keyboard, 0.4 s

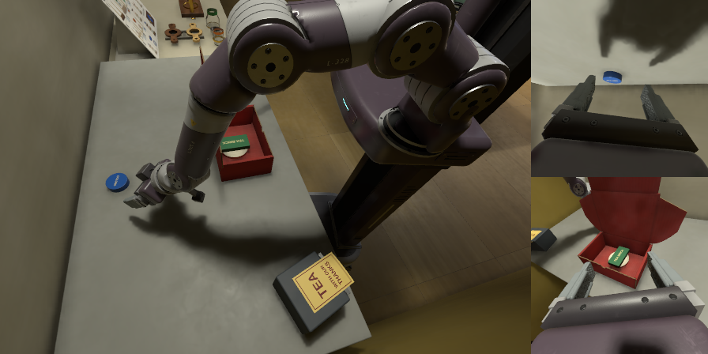R 55 422 671, -63 40 -67, -74 -6 67, 94. L -264 546 333, -67 70 24, -33 0 -94, 82. Base. Camera 615, 7 81 58, 100 -9 0

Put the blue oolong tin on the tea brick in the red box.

L> a59 f14 w33 e1
